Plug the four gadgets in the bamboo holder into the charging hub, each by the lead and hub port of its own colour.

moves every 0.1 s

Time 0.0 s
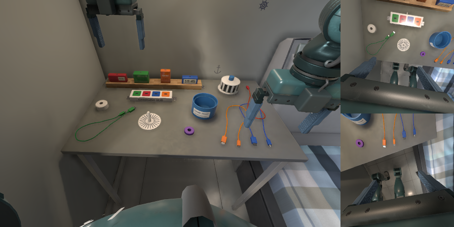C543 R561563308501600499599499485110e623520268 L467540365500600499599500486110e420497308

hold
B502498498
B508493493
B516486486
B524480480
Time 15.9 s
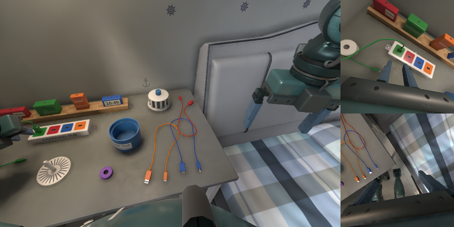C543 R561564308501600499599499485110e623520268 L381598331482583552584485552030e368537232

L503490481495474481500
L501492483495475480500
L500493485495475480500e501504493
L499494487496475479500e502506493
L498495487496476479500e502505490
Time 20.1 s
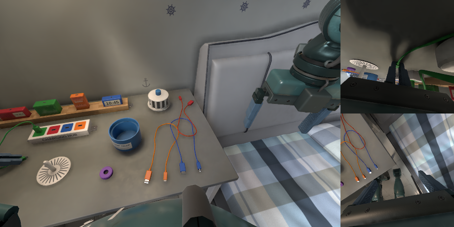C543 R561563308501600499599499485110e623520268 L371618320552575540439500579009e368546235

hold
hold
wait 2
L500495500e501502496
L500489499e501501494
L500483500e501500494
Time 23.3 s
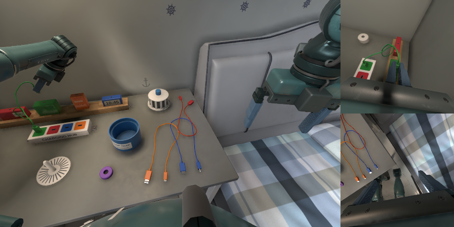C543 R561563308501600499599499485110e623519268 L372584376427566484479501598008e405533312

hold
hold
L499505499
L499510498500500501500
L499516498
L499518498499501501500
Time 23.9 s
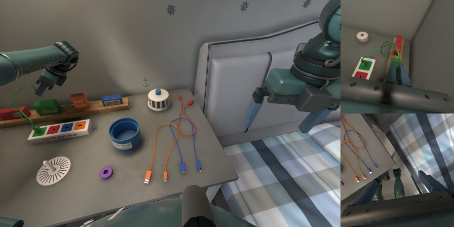C543 R561563308501600499599499485110e623519268 L371589376426566484479501598008e404535312

L499516498
L500511499
L500506500
hold
hold
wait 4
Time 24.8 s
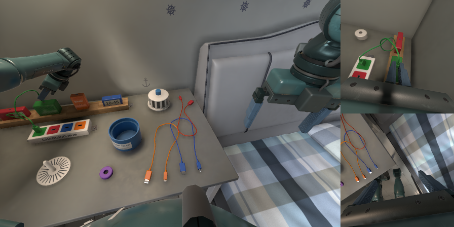C543 R561563308501600499599499485110e623519268 L371593375426565484480501598008e405538312

L499500500500499498500
L499500499500499497500
L500503500
L500505500
L500506500
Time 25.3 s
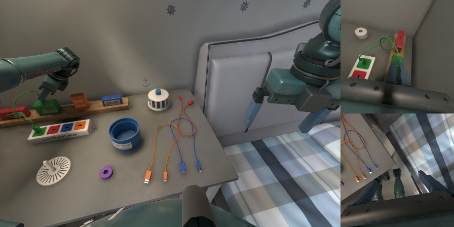C543 R561563308501600499599499485110e623519268 L371594375428567483479502598008e405538312

L500506499500500499500
L501508499
L502511499499501498500
L502513498499501497500
L503516498499500496500
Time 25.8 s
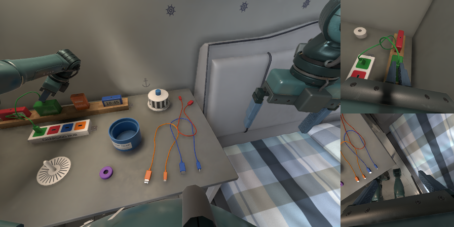C543 R561563309500600500599499485110e622520268 L371595376427567485480500598008e404539312

hold
hold
hold
hold
L501510499498500496500
L500506499499500498500
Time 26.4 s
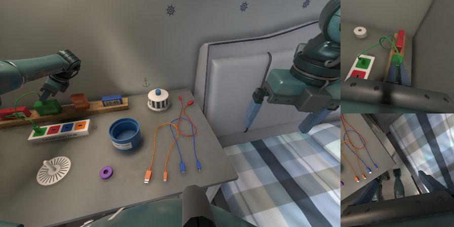C543 R561563308501600499599499485110e622520268 L371596376427567484479501598008e405539312

L500504500
L499503500
hold
hold
hold
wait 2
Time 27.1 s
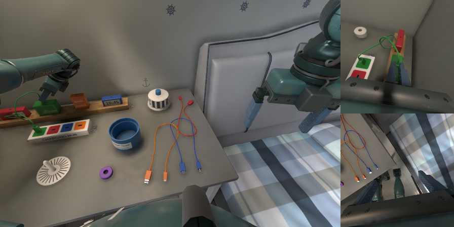C543 R561563308501600499599499485110e623519268 L371595375428567484479501598008e405539312

L501505499500500498500
L502508499500500497500
L503512498499500496500
L504516497498501496500
L505520497497501495500
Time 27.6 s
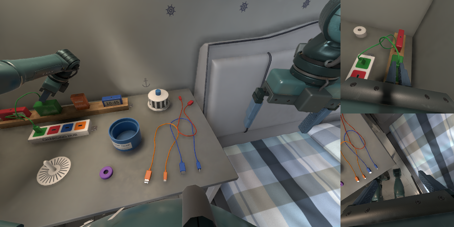C543 R561563309500600500599499485110e622520268 L371596376428568485480500598008e404539312

L506524496497500494500
L506525496497500493500
hold
hold
L505520497
L503514498498499495500
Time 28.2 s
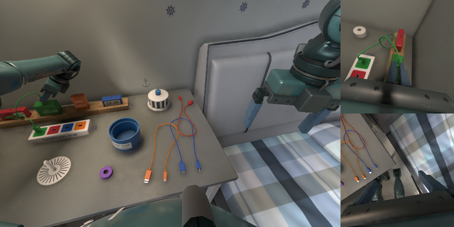C543 R561563309500600500599500485110e622520268 L371596376428567485480501598008e404539313

L501506499499499497500
L500502499500499497500
L499500500500499498500
hold
hold
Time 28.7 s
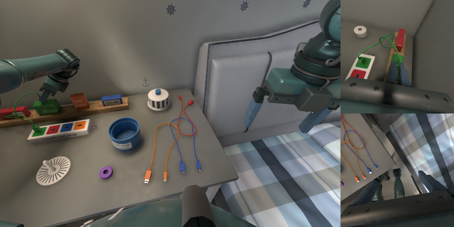C543 R561563308501600499599499485110e623519268 L371596375429568483479502598008e405539312

hold
hold
hold
L499500500500500500515
hold
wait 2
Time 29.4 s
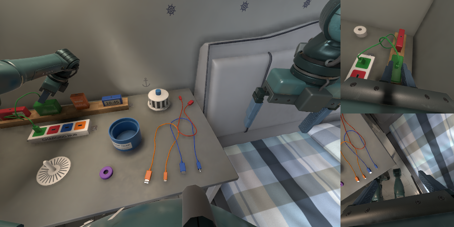C543 R561563308501600499599499485110e623519268 L371596375429568483479501598023e405539312

L501500500
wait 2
L500500500
hold
L502498500
L507493501
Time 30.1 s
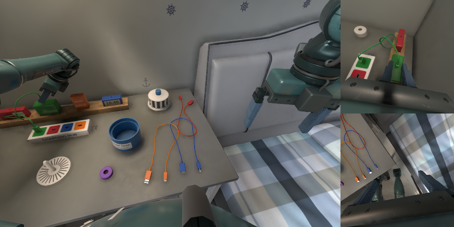C543 R561563308501600499599499485110e623519268 L371596375429568483479502598023e405539312

L512488503
L517485504
L522483503504499498500
L529482502510497494500
L538484501516495490500
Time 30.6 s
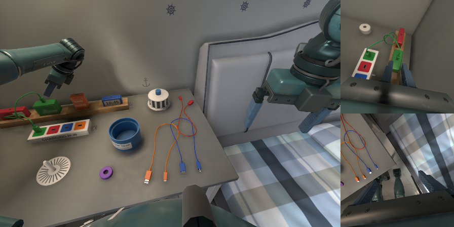C543 R561563308501600499599499485110e623519268 L382588377432572487477496597023e404534311

L549488502519494487500
L556491505519494485500
L560494507518493485500
L561496508517493485500
L561498508516493485500
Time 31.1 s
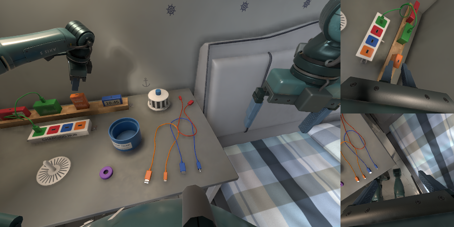C543 R561563308501600499599499485110e623519268 L411583379453588508461472588023e401531309

L560499509515492486500
L560500509514491486500
L560501510514490485500e513500508
L559501510514490485500
L559502511514489485500
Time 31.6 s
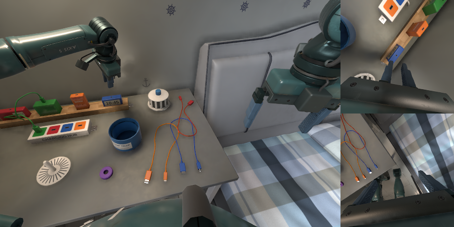C543 R561563308501600499599499485110e623520268 L443583384475593526439464570023e407531313

L559504511513489485500
L559504512513488485500
L558505512513486486500
L557507512513485486500
L557509513513485486500
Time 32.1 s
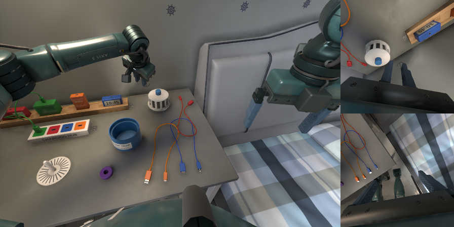C543 R561563308501600499599499485110e623520268 L475586390491589544416469544023e421536319

L556511514513484486500
L555513516514483486500
L553517517514482486500
L549521518514482486500
L543524518514482487500
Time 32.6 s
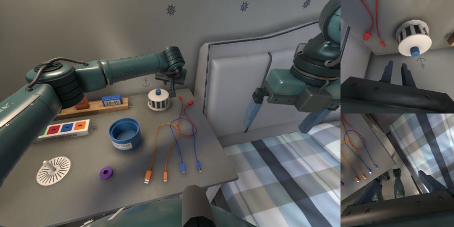C543 R561563308501600499599499485110e623520268 L504594398495578563401487509023e443545322

L534528518513483489500
L523527516510487492500
L511521511506492495500
L503512507503496498500
hold
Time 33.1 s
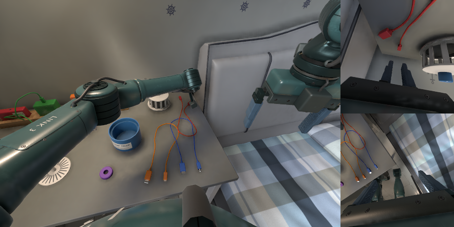C543 R561563308501600499599499485110e623520268 L515605404491569572401500488023e462553319

L499501501501500500500
hold
hold
hold
L500505501500498500500
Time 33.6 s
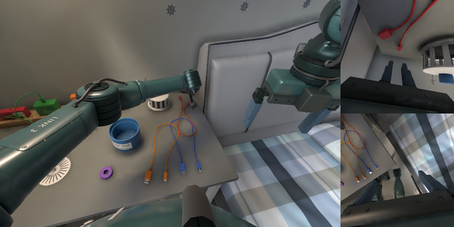C543 R561563308501600499599499485110e623520268 L515606404491568573401500488023e462554319

L500511502501497500500
L501519503501496500500e519505494
L500522504501495500500e525505492
L500520503501496500500
L500517502
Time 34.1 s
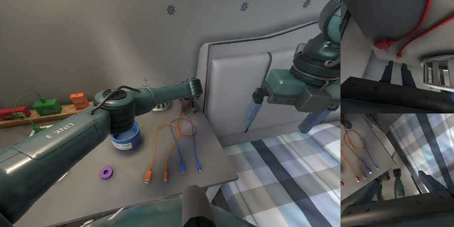C543 R561564308501600499599499485110e623520268 L515615406486567573402500481023e471557315

L500513502500499500500
L500511502
L500506501
hold
hold
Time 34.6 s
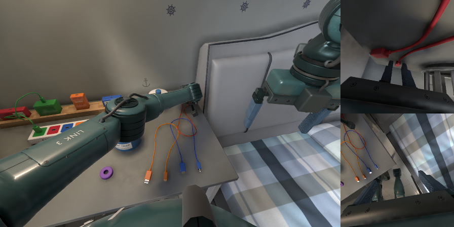C543 R561563308501600499599499485110e623520268 L515619407485567573402500480023e477559312

hold
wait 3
L500500500500500500477
hold
L500499500
hold
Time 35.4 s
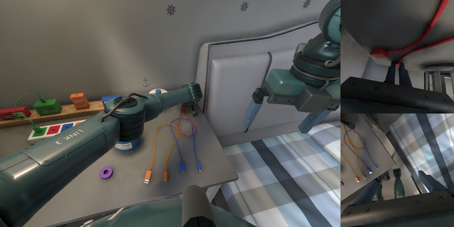C543 R561563308501600499599499485110e623520268 L515619406485567573402500480011e476559313

hold
hold
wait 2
L500494501
L500488500
L500482499
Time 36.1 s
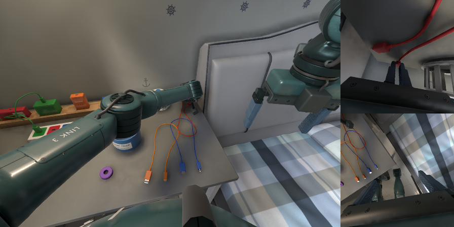C543 R561563308501600499599499485110e623520268 L515615407485567573402500480011e474558314

L501479496
L503478485498499497500
L505478472496497494500
L500476461494495491500
L495474454493494489500
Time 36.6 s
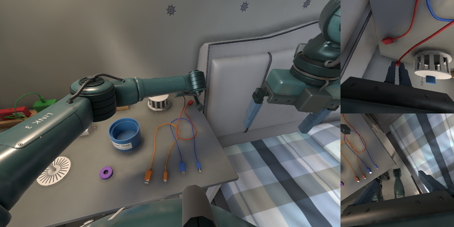C543 R561564308501600499599499485110e623520268 L516603393489572568404509475011e459551320

L486473452492493487500
L479475453490491487500
L471478456489490487500
L467481458489489487500
L462483461489488488500
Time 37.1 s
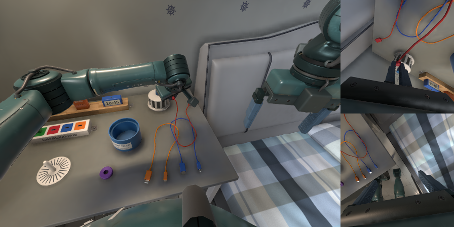C543 R561563308501600499599499485110e623520268 L502590370497584554414525456011e433547321

L458485464489487489500
L455487466489486489500e451497485
L453488469490485489500
L452489472491484490500
L450491473491484491500
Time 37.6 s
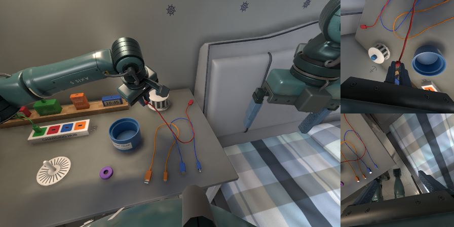C543 R561563308501600499599499485110e623520268 L477583354502592539434530431011e408547313

L449492475491483491500
L447493478492482491500
L447494480493481492500
L446495482494480492500
L446495484495479493500
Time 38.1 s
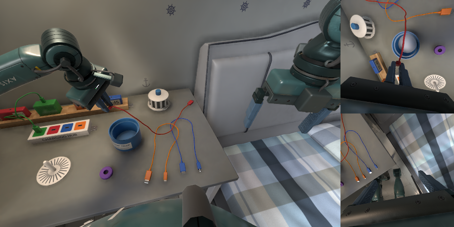C543 R561563308501600499599499485110e623520268 L449579343505596528466529410011e385545294

L445496485496479493500
L445497487497478493500
L445497489499478493500
L445498492500477493500
L444499493500476492500
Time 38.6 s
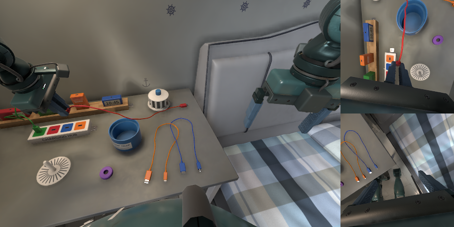C543 R561563308501600499599499485110e623520268 L419578337507596528510527404011e370537266

L444499496501476492500
L443500498502475492500
L443501500504474492500e498488464
L443502502505474491500e500492470
L443502505506474491500e501494477
